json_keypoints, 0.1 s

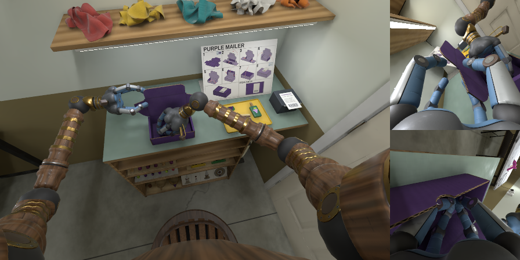R 604 106 883, 3 68 -73, 61 57 56, 0, tips 0 -7 178, 9 2 180, -1 9 180, -10 0 179. L 689 155 1045, 5 -100 -3, -100 -5 0, 60, tips 0 40 179, 40 0 179, 0 -40 179, -40 0 179. Base. Head -7 57. Camera 104 -7 1643, 53 -7 -84, -13 -99 0
{"right": {"points": [601.4, 23.5, 970.3, 598.4, 100.0, 877.4, 610.5, 111.4, 888.5], "thumb": [0.0, -7.2, 178.5], "index": [9.2, 1.5, 180.2], "middle": [-1.0, 9.2, 180.3], "ring": [-10.2, 0.5, 179.3]}, "left": {"points": [683.0, 274.8, 1048.6, 649.5, 153.0, 1045.2, 728.9, 157.1, 1045.1], "thumb": [0.0, 39.5, 178.5], "index": [40.2, 0.1, 179.0], "middle": [-0.3, -39.6, 178.7], "ring": [-40.3, -0.5, 178.9]}, "base": [0.0, 0.0, 0.000], "head": [-0.128, 0.998]}

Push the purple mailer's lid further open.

{"right": {"points": [602.3, 23.1, 964.4, 599.2, 98.4, 870.5, 611.3, 109.9, 881.4], "thumb": [0.0, 21.9, 156.8], "index": [-35.9, 0.0, 142.6], "middle": [-0.2, -35.4, 142.6], "ring": [32.5, -0.4, 144.4]}, "left": {"points": [685.7, 255.2, 1049.2, 654.5, 133.1, 1045.7, 731.3, 137.7, 1046.8], "thumb": [0.0, 37.5, 178.6], "index": [37.2, 0.1, 179.0], "middle": [-0.3, -37.6, 178.7], "ring": [-37.3, -0.5, 178.9]}}
